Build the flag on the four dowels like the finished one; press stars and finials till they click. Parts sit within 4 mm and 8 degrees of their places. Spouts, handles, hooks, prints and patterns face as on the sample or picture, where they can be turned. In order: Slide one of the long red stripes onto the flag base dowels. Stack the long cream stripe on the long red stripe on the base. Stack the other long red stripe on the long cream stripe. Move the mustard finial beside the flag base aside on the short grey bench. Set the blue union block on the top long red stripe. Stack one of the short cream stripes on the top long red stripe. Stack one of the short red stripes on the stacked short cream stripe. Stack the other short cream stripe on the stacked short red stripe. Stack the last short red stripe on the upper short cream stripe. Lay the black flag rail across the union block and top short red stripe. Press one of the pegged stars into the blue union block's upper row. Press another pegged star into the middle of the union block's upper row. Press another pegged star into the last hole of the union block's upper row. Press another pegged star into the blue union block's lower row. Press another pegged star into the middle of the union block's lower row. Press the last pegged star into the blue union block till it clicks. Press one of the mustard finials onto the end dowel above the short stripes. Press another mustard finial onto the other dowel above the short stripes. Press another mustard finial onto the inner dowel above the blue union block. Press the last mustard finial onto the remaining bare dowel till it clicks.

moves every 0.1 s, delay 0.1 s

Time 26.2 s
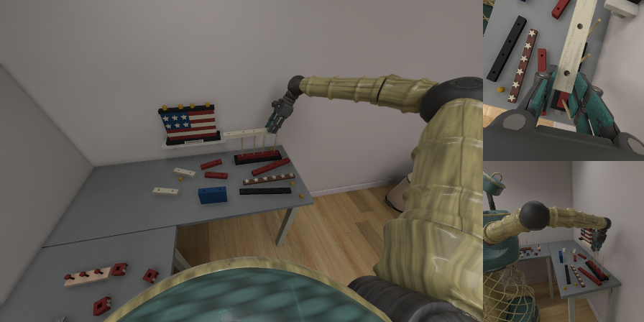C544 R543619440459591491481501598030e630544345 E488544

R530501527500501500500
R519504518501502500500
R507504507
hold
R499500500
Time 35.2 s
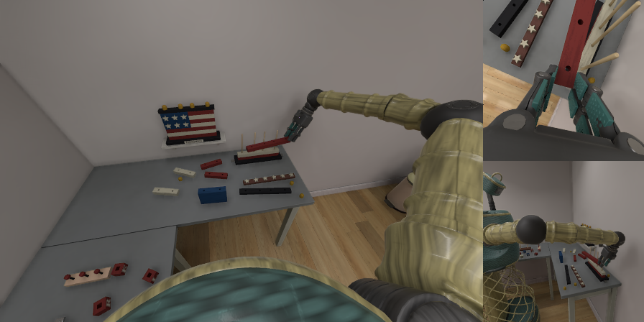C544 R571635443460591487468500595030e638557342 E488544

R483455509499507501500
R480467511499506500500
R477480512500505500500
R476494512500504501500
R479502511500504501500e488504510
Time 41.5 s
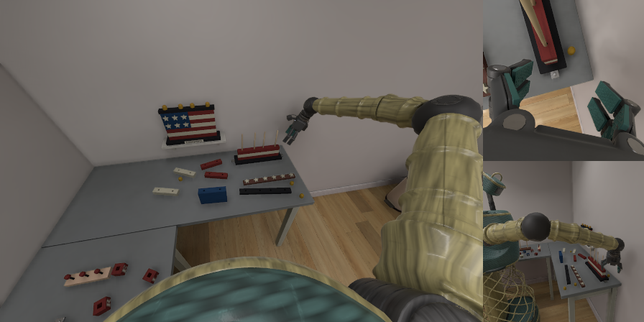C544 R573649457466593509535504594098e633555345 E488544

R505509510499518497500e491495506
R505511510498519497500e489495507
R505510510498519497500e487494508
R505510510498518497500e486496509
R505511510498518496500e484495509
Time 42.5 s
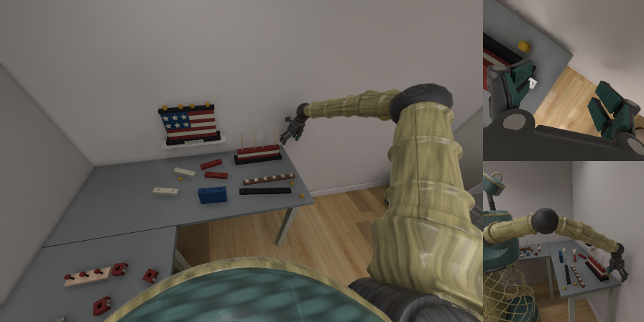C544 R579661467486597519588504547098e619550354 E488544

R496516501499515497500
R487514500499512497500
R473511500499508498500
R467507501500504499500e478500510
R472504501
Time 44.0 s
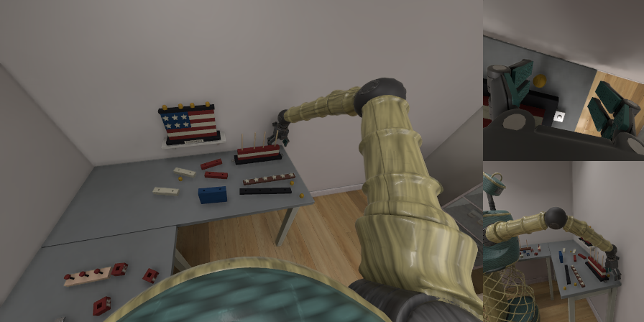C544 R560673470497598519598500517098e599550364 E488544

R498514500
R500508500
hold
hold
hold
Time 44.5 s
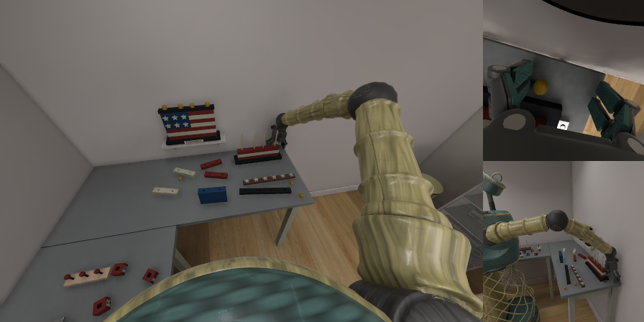C544 R559677470497598519598500517098e597553365 E488544

R500497499500500500460
R500495499500500500460
R500496499500500500460
R499498499500500500460
R499499500500500500460
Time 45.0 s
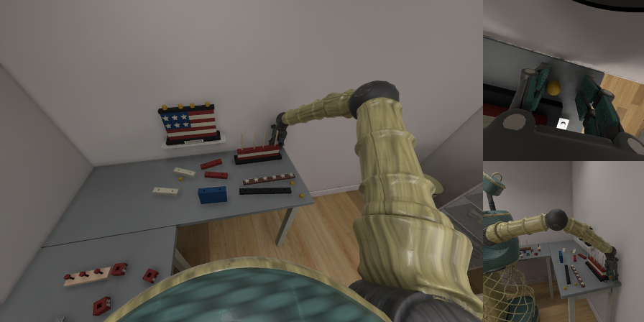C544 R559676470496598519598500517051e597552365 E488544

R500499500500500500460
R500499500500500500479
hold
hold
hold
R506495500
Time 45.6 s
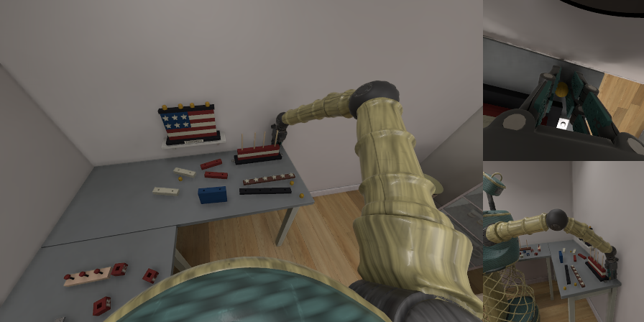C544 R559676470496598518598500517021e597552365 E488544

R513490499e513496494
R523483495500498500500e522492490
R529480490500496500500e528487485
R524483479500492500500e532485482
R515489469500488500500e533485480
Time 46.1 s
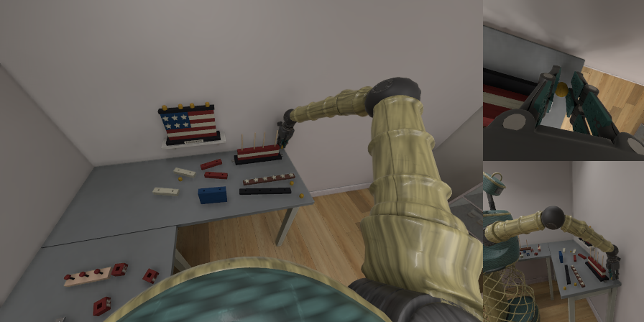C544 R569669467496598519598500522021e605549361 E488544

R510494459500484500500e535485477
R507496455499482500500e535487475
R503498456499481500500e532492477
R498501460499481500500
R491503466499481500500
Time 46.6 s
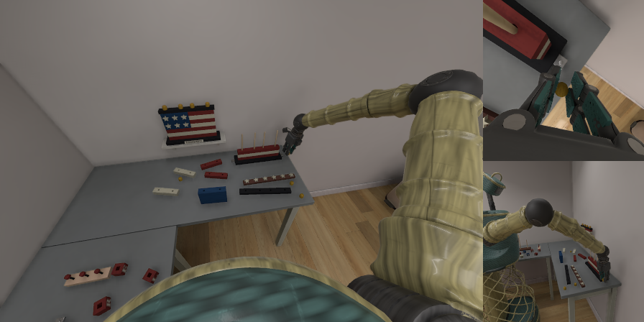C544 R574667447491598517588500548021e624541348 E488544

R486505470499482500500
R485506474499483500500
R487508478500485500500
R491514485500490501500e505510500
R494519491500494501500e502513503
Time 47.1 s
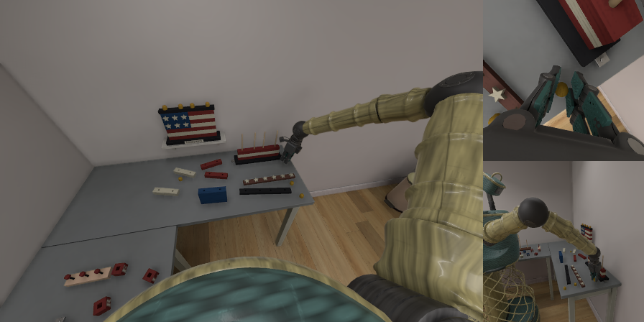C544 R568671431486598513567500575021e630541344 E488544

R497515497500497500500e500509503
R499506499
R500502499
R500503499
hold
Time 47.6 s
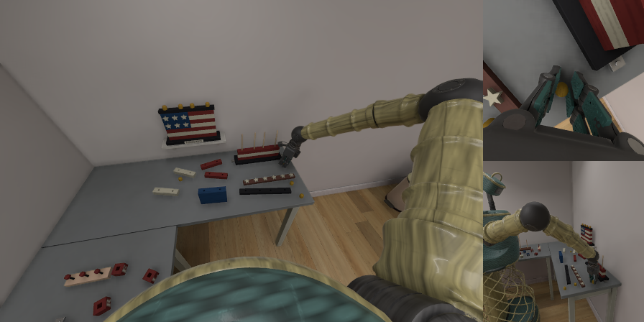C544 R567676429485598512564500577021e630545345 E488544

hold
R500501500500500500532
hold
hold
R499499500
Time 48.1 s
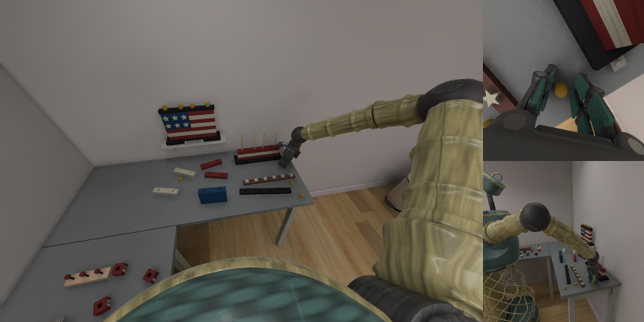C544 R567677429485598512564500577047e630545345 E488544

R499497500
R499491499
R499485499
R494481496500499500500
R487480491500497501500
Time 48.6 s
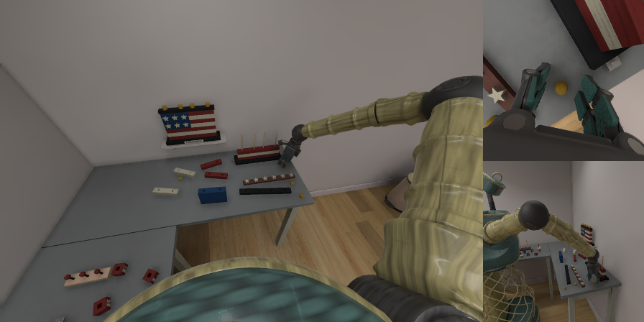C544 R566673429485598512564500577053e631543344 E488544

R475484483500494502500e502492495
R465488476501491502500e500493497
R459490472501490503500
R456489471501489503500
R455489470501489504500e493492502
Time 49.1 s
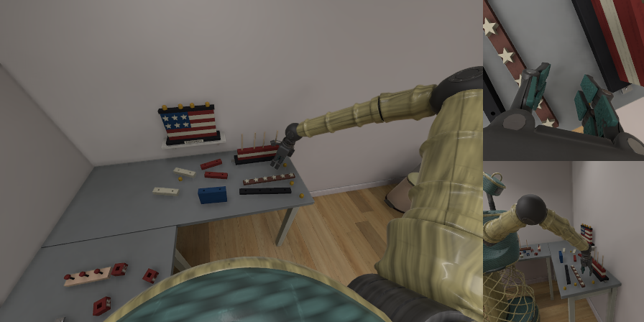C544 R550665418480597511552501585053e631538342 E488544

R456489470500489504500e493494503
R456489469500489504500e492495504
R456489470501489503500e490494505
R456490470501489503500
R455489470500489504500
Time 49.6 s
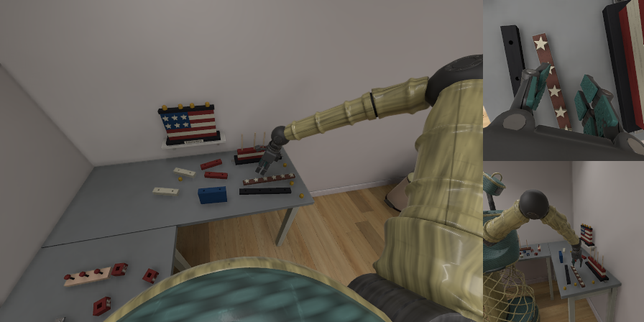C544 R526659401472596508533502594053e625533344 E488544

R456489470500489504500e485495508
R456489470501489504500e484496508
R457490470501489504500e482496509
R456489469501489504500e479495510
R455489469501489504500e477495511
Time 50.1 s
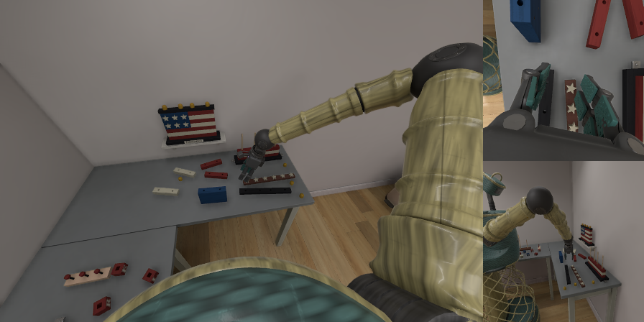C544 R502654385465594503513502599053e615529349 E488544

R456490470500489504500e476497511
R458492471500489504500e475499511
R461495473501489504500e476501511
R471499480501492503500e482504510
R482503488500495502500e489505507
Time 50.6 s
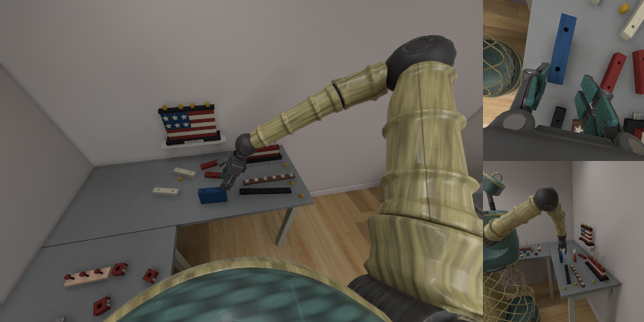C544 R481650370459591497494500600053e601527355 E488544

R493503494500497501500e496505504
R498501499e501503501
Re502501500
hold
hold
hold
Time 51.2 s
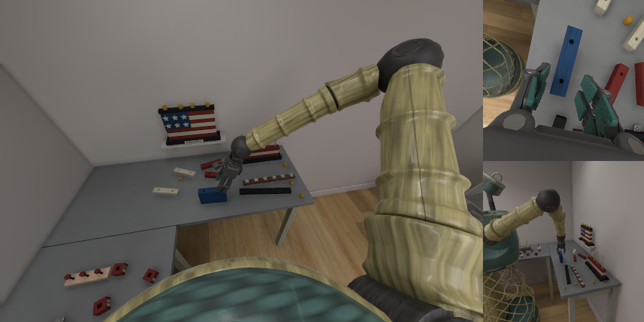C544 R477651367458591496489500599053e598528357 E488544

hold
R501501500
hold
R500500500
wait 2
R499506499
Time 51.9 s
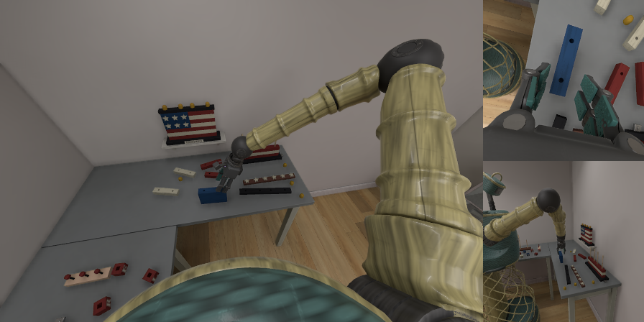C544 R477651367458591496489500599053e599528357 E488544

R499512498500499501500
R499519498
R500522499
R500519500
R500514500
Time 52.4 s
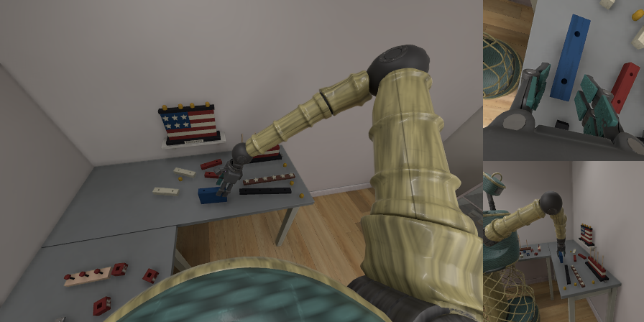C544 R477659367457590495489500599053e595531359 E488544

R500508499
hold
R500499500
hold
hold
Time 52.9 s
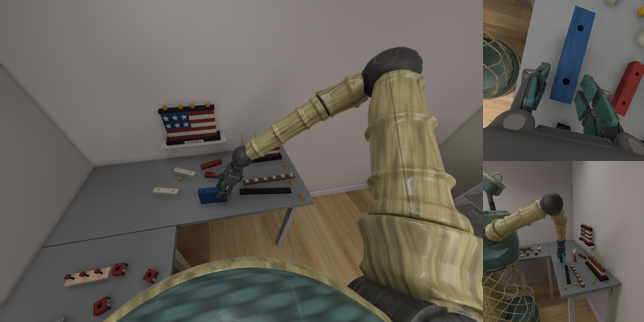C544 R477662367457590495489500599053e593533361 E488544

hold
R500500500500500500460
R500500500500500500460
R499500500500500500460
R499500500500500500466
hold
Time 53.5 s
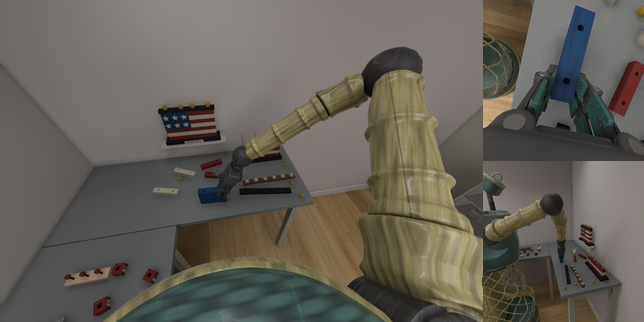C544 R477662367457590495489500599030e593533361 E488544

hold
R500496499
R500488499e506496496
R500480501500501500500e509493494
R501476502500503500500e510489492
R502476505500507500500e506482490
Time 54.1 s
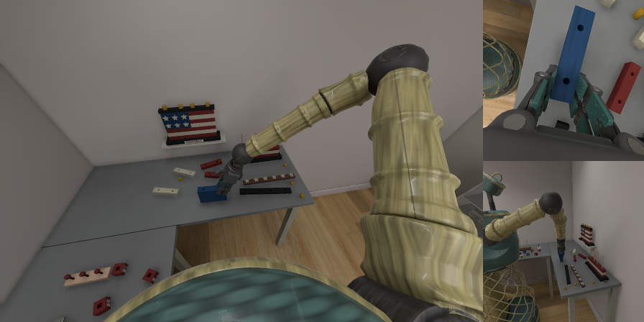C544 R477658367458590495489500599030e595531359 E488544

R504481508500512500500e501478489
R505484511500515500500e496474489
R506485512500517500500e493472488
R506483514500519500500e491470487
R507484514501519500500e491472487
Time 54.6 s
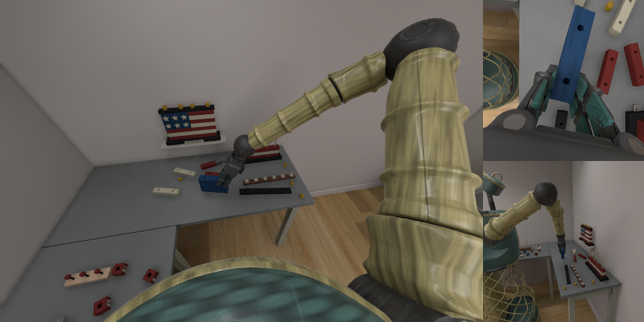C544 R479648372458590505512500599030e595518353 E488544

R507484513501519500500e492474487
R507484513500518500500e494478487
R507483514500518500500e496481488
R507483513500519500500e498484490
R507484513500519500500e499487491
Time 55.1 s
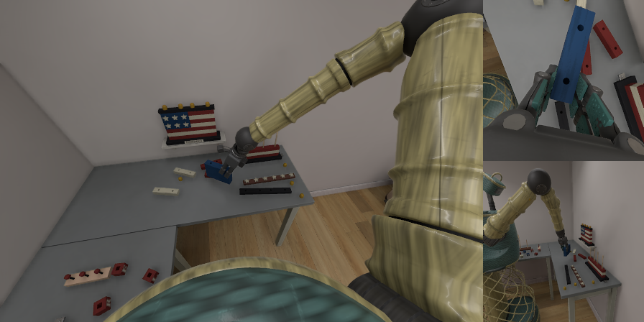C544 R483640379461590518543500590030e592505346 E488544

R507484514500518500500e499488491
R507484514500518500500e499489492
R507483513501519500500e498489492
R507483513501519500500
R507483513500519500500
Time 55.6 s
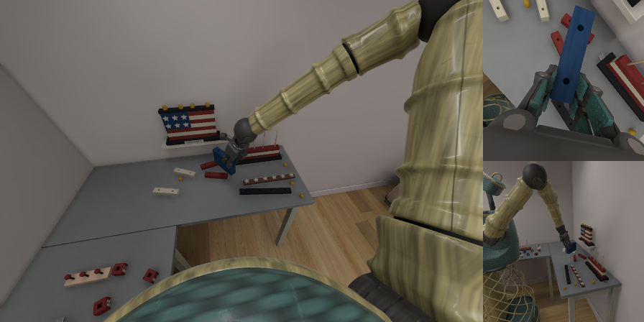C544 R487630387471590531574500567030e591499342 E488544

R507483513500518500500
R507484513500518500500
R507484513500518500500e493490493
R507483513500519500500e492490494
R507484513501519500500e491490494
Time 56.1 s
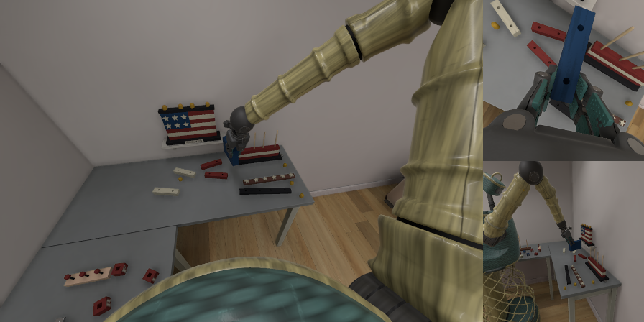C544 R492622394484591539593500538030e588493337 E488544

R507483513501519500500
R507483512500518500500
R507483513500518500500
R507484513500518499500e488492496
R507484514501519499500e487493496
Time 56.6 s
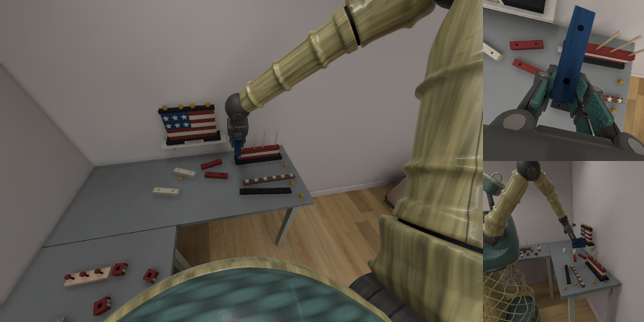C544 R495614401497591542600501507030e583487334 E488544

R507486514501519500500
R506487514501518500500
R505489515500518500500
R505491517500519500500e484499504
R504494518500518499500e483502506
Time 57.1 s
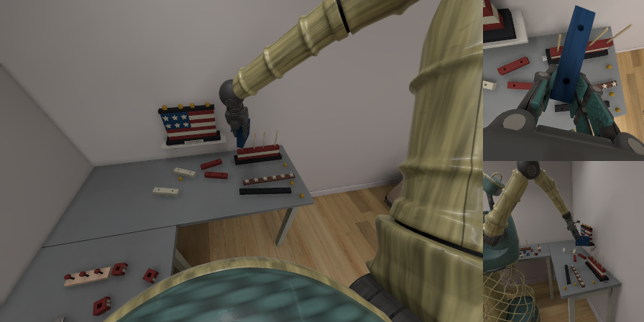C544 R500605409513591540595500468030e575484333 E488544

R504496519501518499500e481503507
R503497520501518500500
R502498520501519500500
R503500521500519500500
R503500521500518499500e481510511
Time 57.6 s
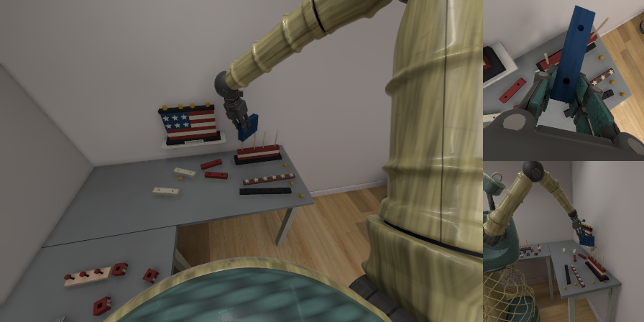C544 R502604420526591533578500437030e566486337 E488544

R503499521501518499500e483511512
R503499521501519500500
R502499521501519500500
R502500521501518499500
R502500520500518499500e484516513
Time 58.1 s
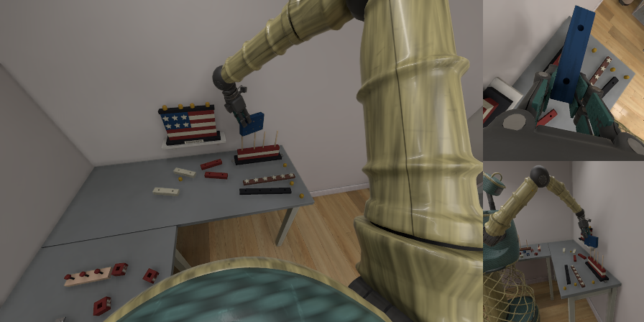C544 R503604432536591521551500414030e556493344 E488544

R502500519500518500500
R502502516501516500500
R501504511501513500500
R500504505501509499500
R500502501
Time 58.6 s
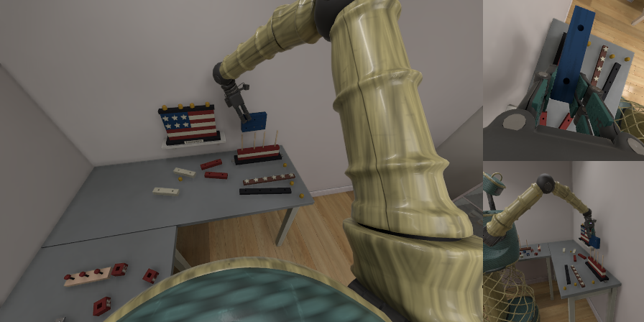C544 R504605441541591509522500402030e548501350 E488544

R500501499500501500500
hold
R500499500
hold
hold
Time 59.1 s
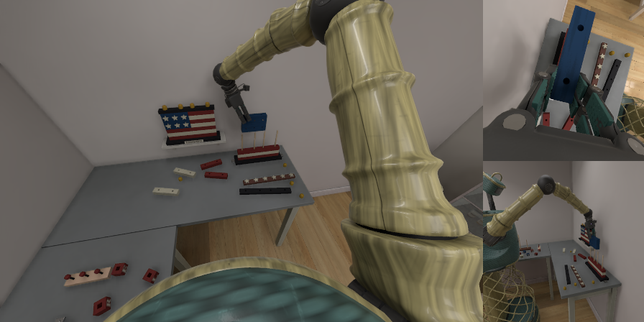C544 R504606441541591508518500402030e547502351 E488544

hold
hold
R500499499
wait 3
R494503498
R488507497
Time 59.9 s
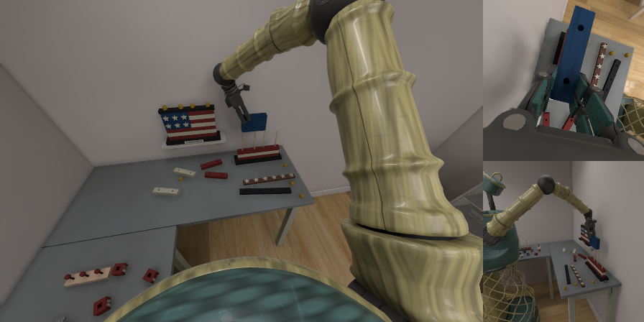C544 R504606441541591508518500402030e547501350 E488544

R484508497501500499500e490507504
R485508498e491506503
R492507499
R498505500
R500505500
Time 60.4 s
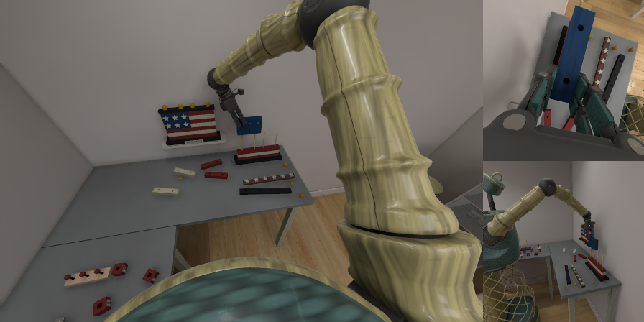C544 R498610440542590508518501402030e543504352 E488544

R500505499
R499506499
R499505500
R500503500
hold
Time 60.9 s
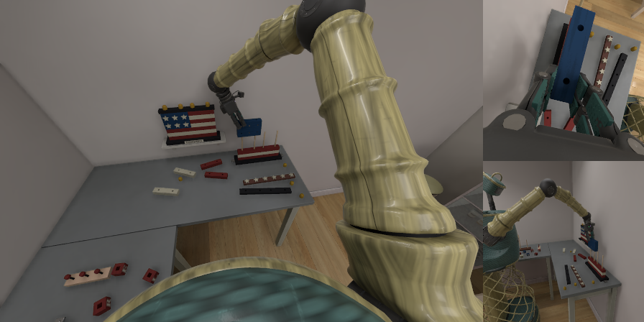C544 R498614440542590508518501402030e542505353 E488544

hold
hold
R499505499
R499514499
R499526500e497513508
R499534500e497518511
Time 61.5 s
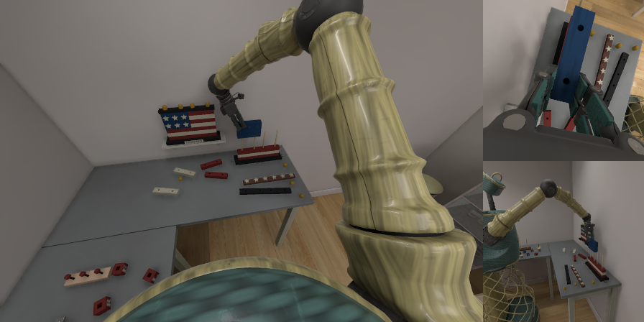C544 R498617440542590508518501402030e541506354 E488544

R500539500e495519511
R500539500e494519510
R499533499
R500524499
R500515500
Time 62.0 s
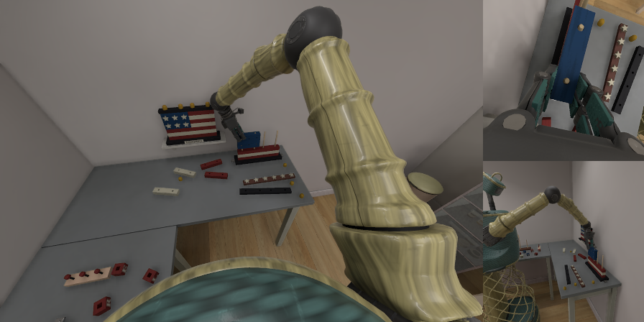C544 R498636440542590508518500402030e539516359 E488544

R500509499
R499504499
hold
hold
R500503500500500500522
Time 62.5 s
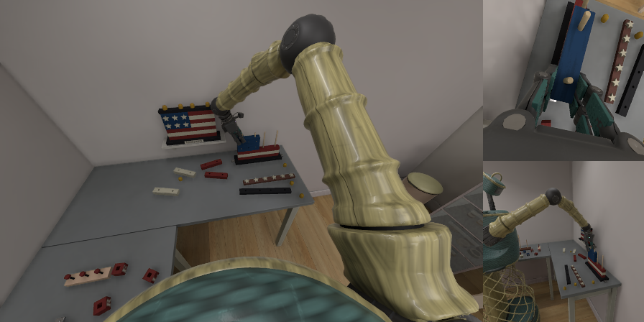C544 R498640440542590508518501402030e537519360 E488544

hold
hold
hold
R500497499
R499491499
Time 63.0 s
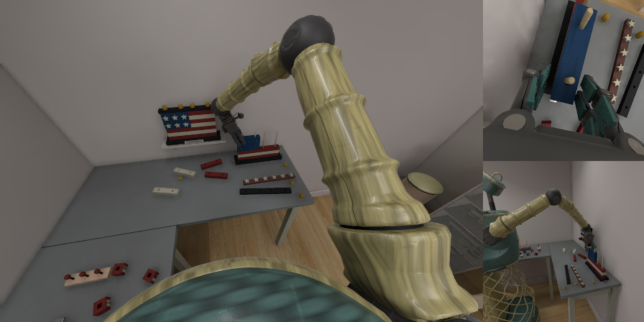C544 R498641440542590508518501402052e537519360 E488544

R497483500e504493497
R495469499e506486493
R494460498500499500500e504480490
R491464496500495500500e502480489
R488476494499492500500
